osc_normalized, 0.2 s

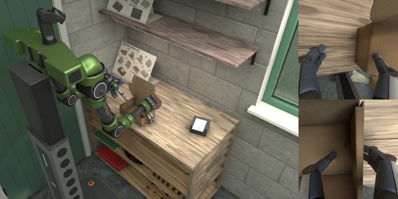R 559 -132 881, 17 -2 -99, 3 -100 3, 60, tips 0 -38 146, 12 38 147, -12 38 146. L 553 141 945, 21 -31 -93, -4 -95 31, 118, tips 0 71 145, 12 -64 147, -12 -64 147. Camera -544 -1166 2274, 58 53 -62, 67 -74 0

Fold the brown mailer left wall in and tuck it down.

[0.000, 0.000, 0.000, 0.000, 0.000, 0.000, -0.13, 0.000, 0.000, 0.000, 0.000, 0.000, 0.000, 0.000, 0.000, 0.000, 0.001, -0.081, 0.003, -0.062, 0.009, -0.006, -0.56, 0.000, -0.053, -0.004, 0.000, 0.050, -0.003, 0.000, 0.056, -0.004]
